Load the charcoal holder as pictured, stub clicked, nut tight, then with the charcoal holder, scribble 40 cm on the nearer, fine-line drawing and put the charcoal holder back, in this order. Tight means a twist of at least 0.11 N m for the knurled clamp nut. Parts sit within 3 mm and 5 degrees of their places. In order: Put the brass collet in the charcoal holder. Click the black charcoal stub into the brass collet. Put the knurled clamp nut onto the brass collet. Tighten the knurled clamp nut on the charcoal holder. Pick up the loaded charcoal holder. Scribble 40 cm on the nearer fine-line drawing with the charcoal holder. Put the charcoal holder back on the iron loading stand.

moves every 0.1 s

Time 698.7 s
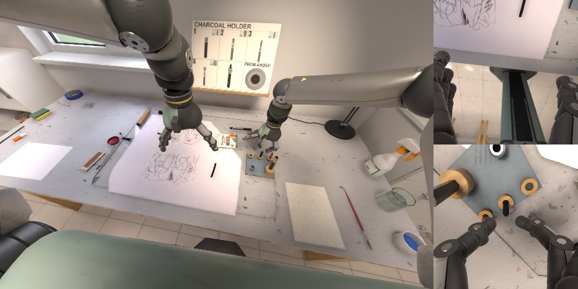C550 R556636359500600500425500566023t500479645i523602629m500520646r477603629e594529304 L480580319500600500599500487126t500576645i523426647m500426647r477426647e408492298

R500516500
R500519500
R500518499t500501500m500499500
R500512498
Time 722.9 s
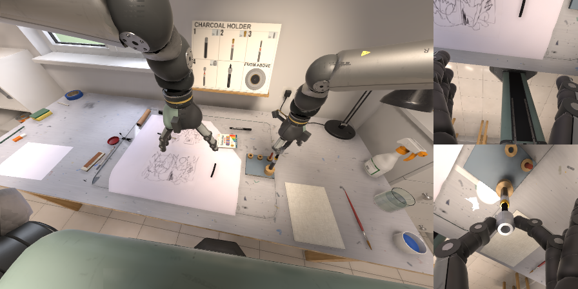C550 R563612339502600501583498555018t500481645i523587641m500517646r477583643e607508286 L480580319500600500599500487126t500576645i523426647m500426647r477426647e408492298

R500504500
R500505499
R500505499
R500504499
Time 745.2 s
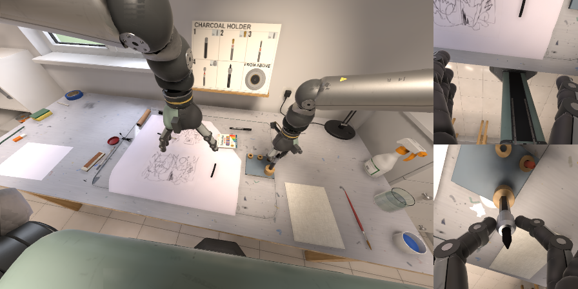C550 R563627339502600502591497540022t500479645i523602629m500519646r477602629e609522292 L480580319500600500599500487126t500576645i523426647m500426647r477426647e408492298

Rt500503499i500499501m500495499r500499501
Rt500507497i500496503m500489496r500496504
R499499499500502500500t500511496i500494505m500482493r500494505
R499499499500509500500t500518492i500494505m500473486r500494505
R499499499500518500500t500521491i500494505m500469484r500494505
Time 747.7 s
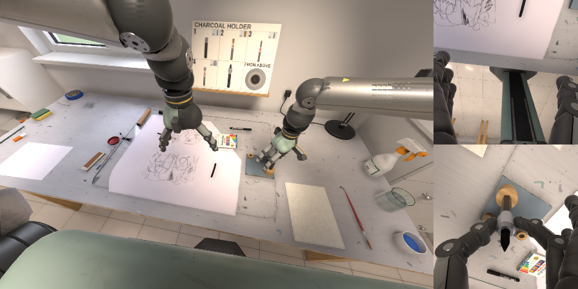C550 R563627339502600501408502461018t500481644i523577645m500517646r477581644e613529292 L480580319500600500599500487126t500576645i523426647m500426647r477426647e408492298

R500499499500520500500r500498501e498501502
R500499499500520500500i500501500r500497501
R500499500501521499500
R500500499501521500500e496498502
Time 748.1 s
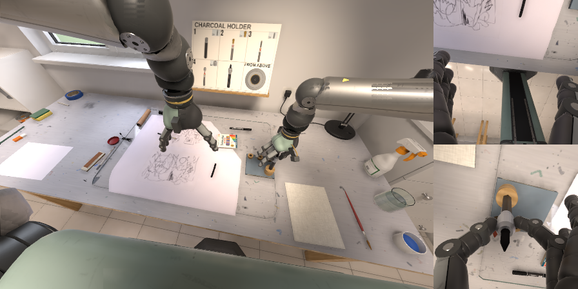C550 R563627339502600501400502491018t500481645i523577646m500517646r477577645e613530292 L480580319500600501599500487126t500576645i523426647m500426647r477426647e408492298

R500500499501521500500e495491501
R500499499501520500500t500513495m500482493r500501500
R500499499500520500500t500515494m500479491
R501500500500521500500t500517493m500476489
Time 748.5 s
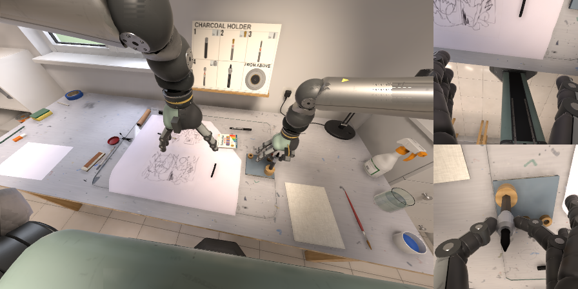C550 R563627339502600501402502522018t500481644i523578646m500517646r477578645e612528292 L480580319500600501599500487126t500576645i523426647m500426647r477426647e408492298

R501499500501521500500t500519492m500473487
R501499499501521500500t500521490m500470485
R501499499500521500500t500522490m500468484
R501499500500520500500e498497501
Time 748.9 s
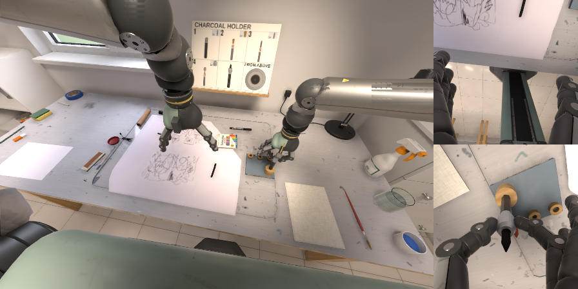C550 R563627339502600501414501551017t500482644i523578646m500517646r477578645e613530292 L480580319500600500599500487126t500576645i523426647m500426647r477426647e408492298

R501499500501515500500t500521490e495492501
R501499500501510500500
R500499499500499500500
hold
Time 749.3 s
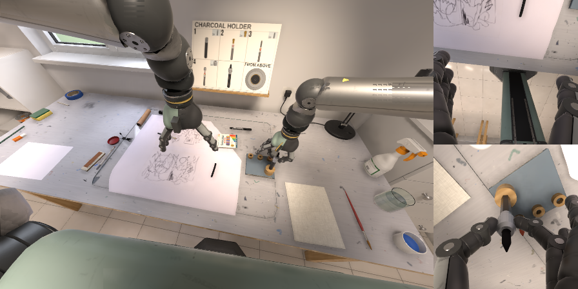C550 R563627339502600501421500561017t500482644i523578646m500517646r477578645e613528292 L480580319500600500599500487126t500576645i523426647m500426647r477426647e408492298

hold
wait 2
Rt500517493m500475490
Rt500513496m500477492r500499500
Rt500493505i500498500m500499502r500498500
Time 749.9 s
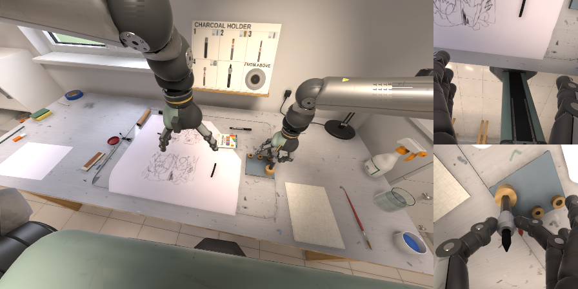C550 R563627339502600501420500560018t500482645i523578646m500517646r477577646e612528292 L480580319500600500599500487126t500576645i523426647m500426647r477426647e408492298

Rt500464507i500497501m500532506r500497501
Rt500456504i500497501m500550502r500497501
Rt500453498m500551498
Rt500466494m500532495
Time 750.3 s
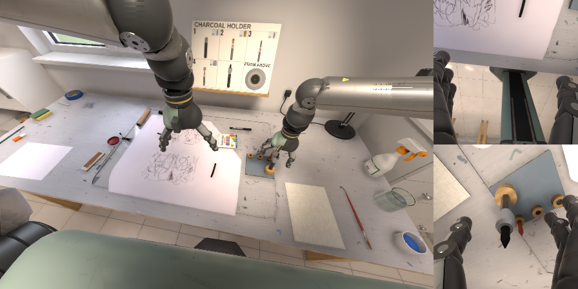C550 R563627339502600501420501560106t500439650i523575646m500563650r477574646e612528292 L480580319500600500599500487126t500576645i523426647m500426647r477426647e408492298

Rt500480494m500516495
Rt500489496m500507498
Rt500496497i500498500m500502499r500499500
R500499499501501501500t500501498i500495500m500497499r500495500
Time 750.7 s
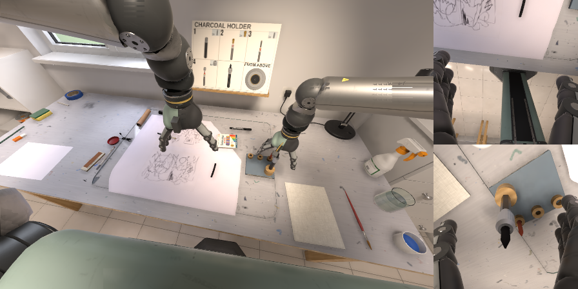C550 R563627339502600501420500560126t500426646i523573647m500573647r477573647e612528292 L480580319500600500599500487126t500576645i523426647m500426647r477426647e408492298

R500498499501502502500t500506499i500492500m500492500r500492500
R501494498503506505500t500509500i500490500m500490500r500490500
R502491497506511508500t500511500i500490500m500490500r500489500
R504490495509515512500t500509500i500489500m500489500r500489500
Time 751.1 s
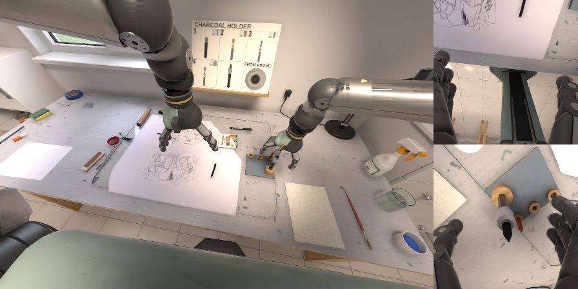C550 R563624338493599508428489569107t500436645i523561647m500561647r477561647e618529286 L480580319500600500599500487126t500576645i523426647m500426647r477426647e408492298

R506491494510518516500t500507500i500489500m500489500r500489500
R509493492509519518500t500506500i500489500m500489500r500489500
R510496491508519519500t500506500i500489500m500489500r500489500
R511499490507519520500t500507499i500489500m500489500r500488500
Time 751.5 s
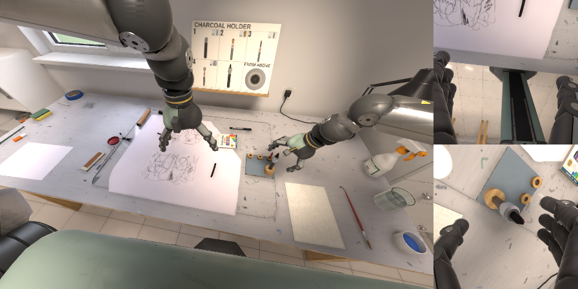C550 R566622336471592526457463583087t500443646i523548647m500548647r477548647e634537267 L480580319500600500599500487126t500576645i523426647m500426647r477426647e408492298

R510500490507518522500t500508499i500489500m500489500r500488500
R510500490506517522500t500509499i500495500m500495500r500495500
R510501490504517523500t500509500i500495500m500495500r500495500
R510502490503516524500t500510500i500496500m500496500
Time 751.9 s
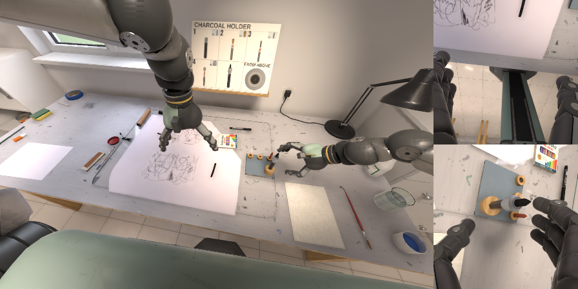C550 R571622333452576542495449586070t500452645i523540647m500540647r477540647e644548242 L480580320500600500599500487126t500576645i523426647m500426647r477426647e408492299

R510503490502515525500t500501500i500499500m500499500r500499500
R510505490501513525500t500506499i500495499m500495499r500495499
R510509490501512526500t500501500i500499500m500499500r500499500
R509514491500511527500t500505500
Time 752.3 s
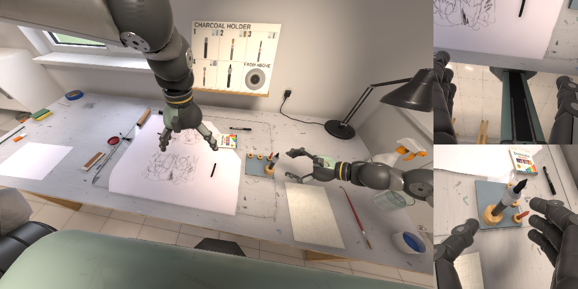C550 R575625329436554554531453583063t500457645i523537647m500537647r477537646e645554225 L480580320500600500599500487126t500576645i523426647m500426647r477426647e408492299

R509519491500510527500t500504500i500498500m500499500r500499500
R509521492499509527500t500512499i500494499m500494499r500495499
R508522492499508528500t500502500i500501500m500501500r500501500
R506521493499506528500i500502500m500502500r500502500
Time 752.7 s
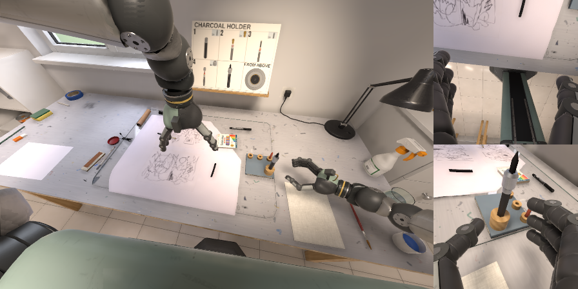C550 R579634326426527562556474578054t500463645i523535646m500535646r477535646e645557226 L480580320500600501599500487126t500576645i523426647m500426647r477426647e408492299

R504521495498504527500
R501517497498503525500t500498500e493533533
R498512499499502521500e491536523
R497508499499501514500e492528514
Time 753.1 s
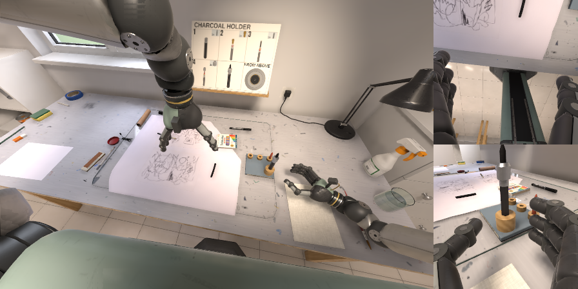C550 R580641325423503564564497577059t500461645i523537646m500538646r477537646e642569238 L480580320500600501599500487126t500576645i523426647m500426647r477426647e408492299

R497503499500500508500
R498500499
hold
hold
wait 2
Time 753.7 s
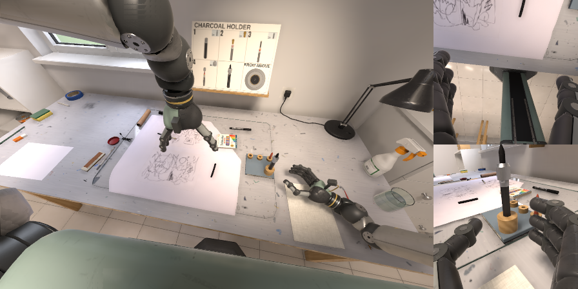C550 R579641325423500564564500577059t500461645i523537646m500538646r477537646e641574240 L480581320500600500599500487126t500576645i523426647m500426647r477426647e408492299

hold
R499499500
hold
R499498500
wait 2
R497499501t500501500i500499500m500499500r500499500
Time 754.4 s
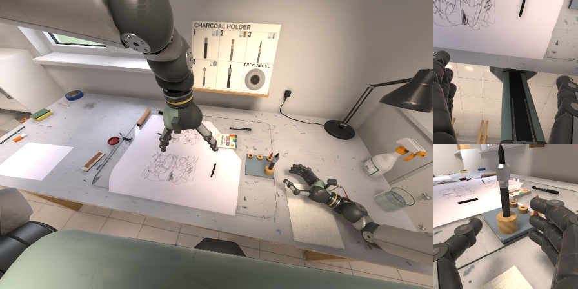C550 R579641325423500564564500577059t500461645i523537646m500538646r477537646e641573240 L480581320500600500599500487126t500576645i523426647m500426647r477426647e408492299

R494499503t500504500i500496500m500496500r500496500
R487499508499500500500t500508500i500492500m500492500r500492500
R481498513t500511500i500489500m500489500r500489500
R477498517t500512500i500488500m500488500r500488500
